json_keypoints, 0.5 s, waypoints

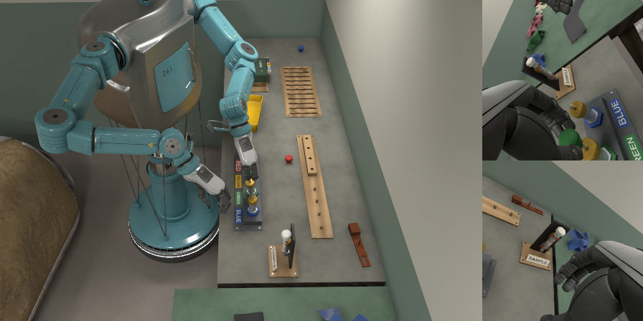R 509 -360 202, 0 0 -100, 100 0 0, 42, tips 15 18 124, 24 75 126, 7 76 125. L 511 -162 145, 3 13 -99, -79 61 6, 19, tips 16 -28 124, 24 -62 126, 7 -63 125. Base. Camera 967 -984 1139, -36 61 -71, 87 50 -1
{"right": {"points": [509.0, -359.9, 321.9, 477.6, -359.7, 202.0, 539.7, -359.9, 201.8], "thumb": [14.7, 18.4, 124.1], "index": [24.1, 75.2, 125.5], "middle": [6.6, 75.7, 124.9]}, "left": {"points": [507.4, -178.1, 263.8, 495.4, -150.1, 146.0, 526.3, -174.0, 143.7], "thumb": [16.0, -28.2, 124.2], "index": [23.8, -61.6, 125.7], "middle": [6.5, -63.0, 124.7]}, "base": [0.0, 0.0, 0.000]}

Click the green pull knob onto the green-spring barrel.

{"right": {"points": [509.1, -359.8, 321.5, 477.6, -359.6, 201.6, 539.8, -359.8, 201.5], "thumb": [14.8, 18.4, 124.1], "middle": [6.6, 75.6, 125.0]}, "left": {"points": [507.1, -179.9, 251.2, 501.5, -155.1, 133.3, 520.6, -169.8, 131.7], "thumb": [20.9, -59.5, 112.1], "index": [20.4, -42.2, 117.6], "middle": [5.8, -49.3, 118.8]}}
